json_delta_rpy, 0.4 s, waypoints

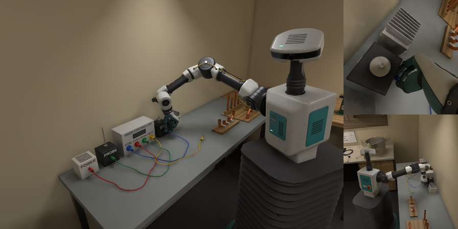R 413 -532 48, 32 8 -95, -86 -40 -32, 6, tips 11 34 124, 24 57 125, 3 54 125, -10 43 56, -22 42 51. Base. Camera 758 579 661, -30 -87 -40, -94 34 -4

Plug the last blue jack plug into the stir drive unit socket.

{"arm": {"position": {"x": -2.0, "y": 4.2, "z": 1.2}, "rotation": {"roll": 0.4, "pitch": -0.1, "yaw": 0.0}, "grip": 0.00, "thumb": {"thumb_x": 5.8, "thumb_y": 23.9, "thumb_z": -8.9}, "index": {"index_x": -3.0, "index_y": -9.1, "index_z": -3.0}, "middle": {"middle_x": 2.1, "middle_y": -10.2, "middle_z": -5.1}, "ring": {"ring_x": -0.3, "ring_y": -0.6, "ring_z": 0.2}, "little": {"little_x": 0.6, "little_y": -0.4, "little_z": 0.3}}, "base": {"forward": 0.0, "left": -0.1, "turn_left": 0.0}}
